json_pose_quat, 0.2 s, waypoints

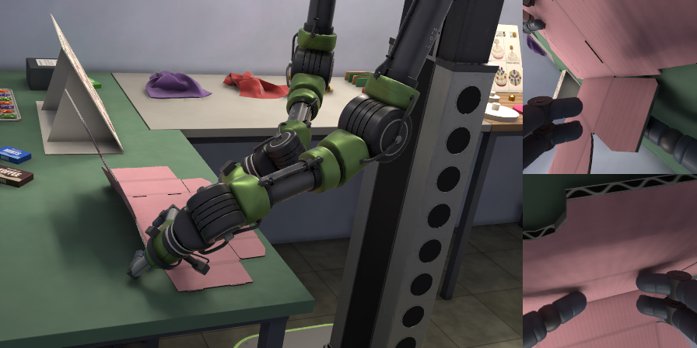R 421 15 9, 75 20 -63, -12 98 17, 40, tips 0 -28 125, 12 29 128, -12 30 130. L 561 149 42, 3 -90 -43, 68 33 -65, 45, tips 0 32 130, 12 -31 130, -12 -30 131. Base. Camera 855 1196 650, -40 -83 -38, -92 38 13
{"right": {"position": [0.421, 0.015, 0.009], "rotation": [0.420, -0.020, 0.902, 0.102], "gripper": 0.040, "thumb": [0.000, -0.028, 0.125], "index": [0.012, 0.029, 0.128], "middle": [-0.012, 0.030, 0.130]}, "left": {"position": [0.561, 0.149, 0.042], "rotation": [0.204, 0.302, 0.791, -0.492], "gripper": 0.045, "thumb": [0.000, 0.032, 0.130], "index": [0.012, -0.031, 0.130], "middle": [-0.012, -0.030, 0.131]}, "base": [0.000, 0.000, 0.000]}

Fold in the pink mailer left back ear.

{"right": {"position": [0.424, 0.017, -0.001], "rotation": [0.418, -0.020, 0.902, 0.106], "gripper": 0.044, "thumb": [0.000, -0.030, 0.129], "index": [0.012, 0.030, 0.131], "middle": [-0.012, 0.029, 0.130]}, "left": {"position": [0.560, 0.148, 0.039], "rotation": [0.208, 0.313, 0.787, -0.489], "index": [0.012, -0.030, 0.131], "middle": [-0.012, -0.031, 0.131]}}
